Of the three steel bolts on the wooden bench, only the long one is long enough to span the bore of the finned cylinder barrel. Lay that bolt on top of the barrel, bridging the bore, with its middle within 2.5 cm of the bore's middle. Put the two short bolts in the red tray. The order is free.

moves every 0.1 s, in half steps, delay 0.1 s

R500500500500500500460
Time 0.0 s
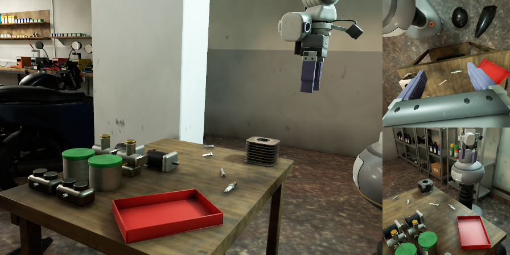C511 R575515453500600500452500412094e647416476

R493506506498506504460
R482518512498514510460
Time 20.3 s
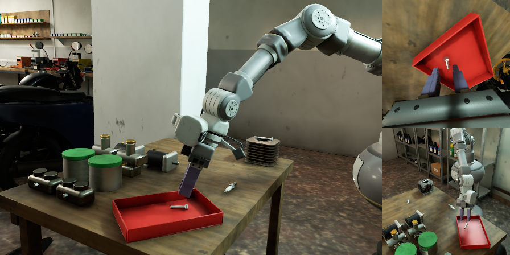C511 R498577435465593488502488401031e579474473

R520452610513488501500
R524468622513486501500
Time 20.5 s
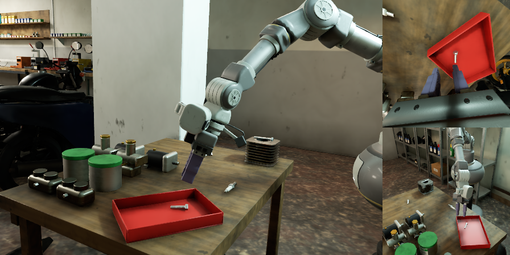C511 R500572443464593490506491401031e581468477

R526486627513486501500
R525496629510486502500
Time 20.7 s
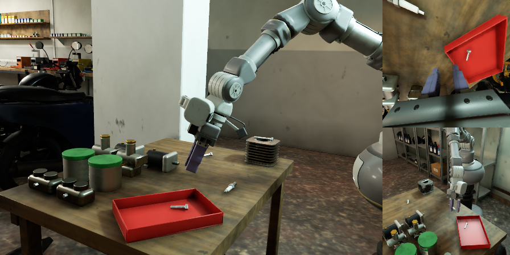C511 R502569454464593492510495401031e583463483

R524500626508486501500
R524504626509486499500
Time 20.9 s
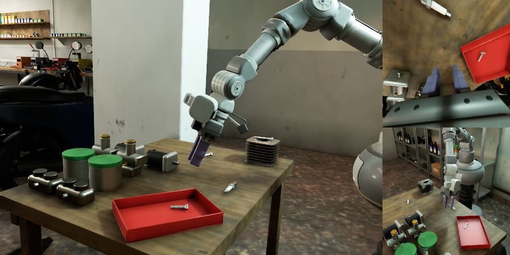C511 R504569466464593493514499401031e586460490

R524502626507484499500
R527502625504482500500e530506605
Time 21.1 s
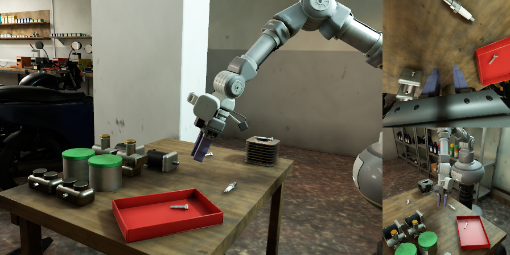C511 R506569477464593494519501402031e588459497

R527502625500482500500e537514617
R527504625500482500500e541522616
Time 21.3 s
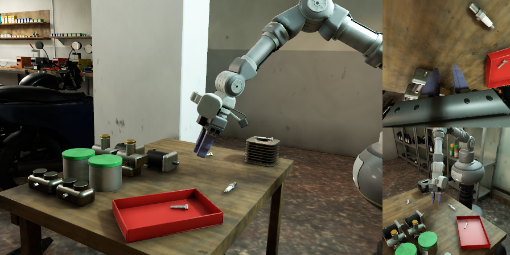C511 R508570488464593493525502403031e590459506

R525504625498484499500
R526504623496484498500
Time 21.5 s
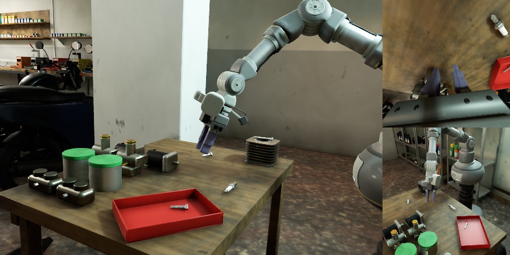C511 R510570499465593491530502405031e594461516

R526504623494484498500
R526506623493484497500
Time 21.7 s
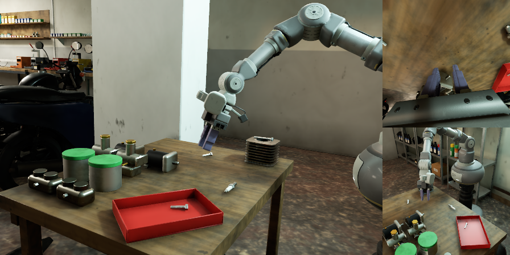C511 R512570511466593488535501406031e598464526

R526508623491484494500
R526510623491486494500
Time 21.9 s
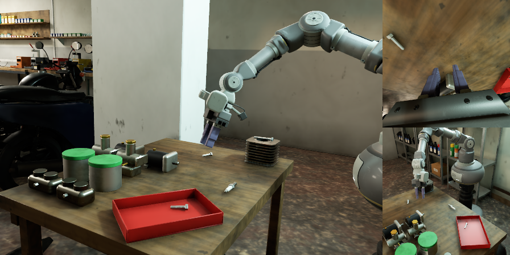C511 R515571522467593485539499408031e603468536

R524512622491486494500
R524516620491486494500
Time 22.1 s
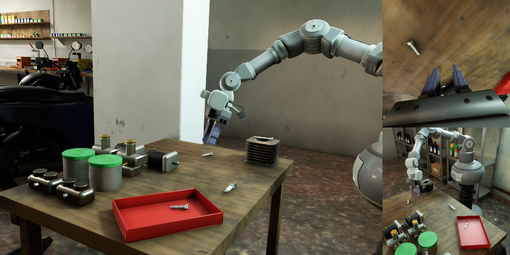C511 R517572533470594481543496410031e607474543

R522520606490486492500
R518524589490488492500
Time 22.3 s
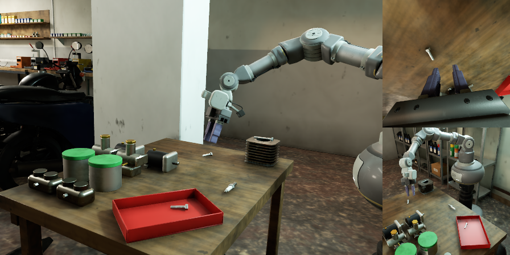C511 R519574546474593476548491413031e611483550

R512526561492490493500
R506526537496492494500
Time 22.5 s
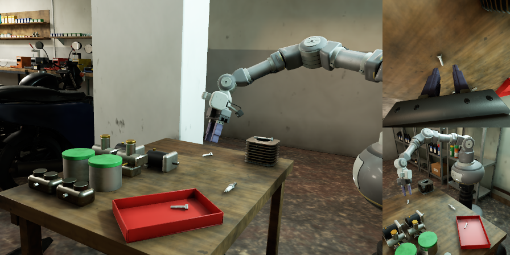C511 R520575551476593473550488414031e611487551

R502518516
R500510504499498497500
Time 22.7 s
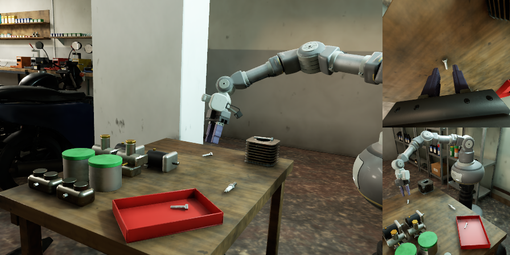C511 R521578554479593471552486416031e610491552

hold
hold
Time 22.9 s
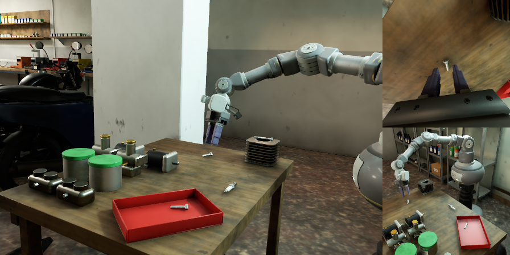C511 R521578555479593470553485416031e609493552

hold
R497514497e496514500
R493530491e493522497
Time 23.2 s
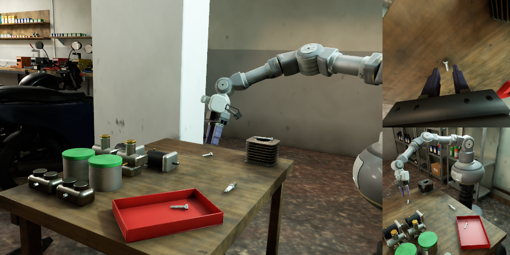C511 R521579554480593470553485416031e609494552

R491542485e489530495
R491540485e487528495
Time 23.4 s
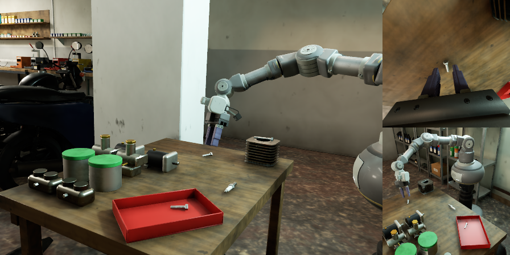C511 R521581554480593470553485416031e609495551

R494532489
R495522491
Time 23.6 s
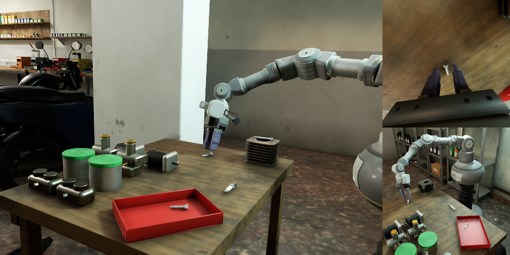C511 R520585553480593470553485416031e607498551

hold
hold
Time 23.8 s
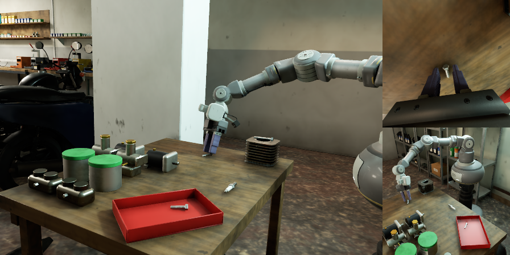C511 R519587552480593470553485416031e607500550

hold
R500500500502500501469
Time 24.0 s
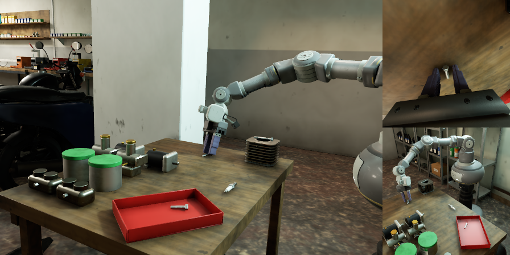C511 R519588551480593470553485416031e606500550

hold
hold
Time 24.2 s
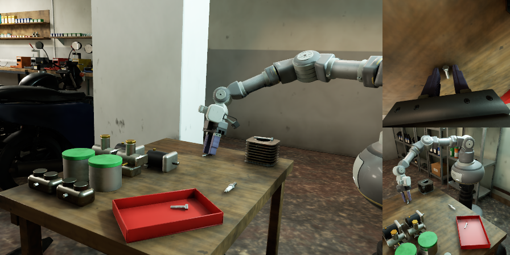C511 R519588552479593471553485416031e607500550

hold
hold
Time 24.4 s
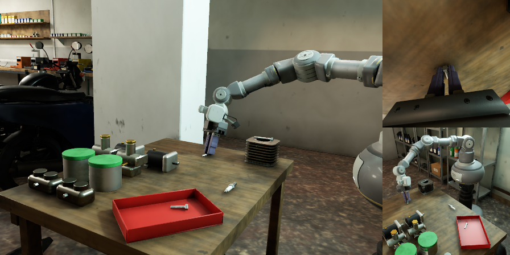C511 R519588552479593471553486416013e607499550

hold
R500492500
R500480500
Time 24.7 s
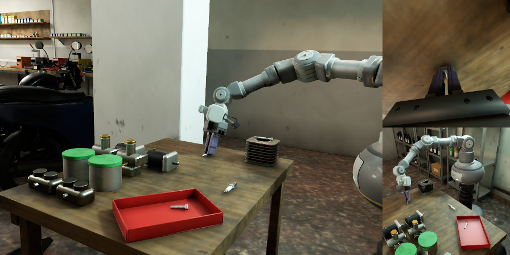C511 R519588552479593471553486416013e607499550

R501464498
R500450496
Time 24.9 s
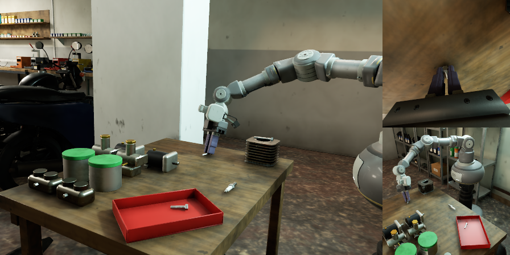C511 R519587552479593471553486416013e607499550

R497444490
R497448486
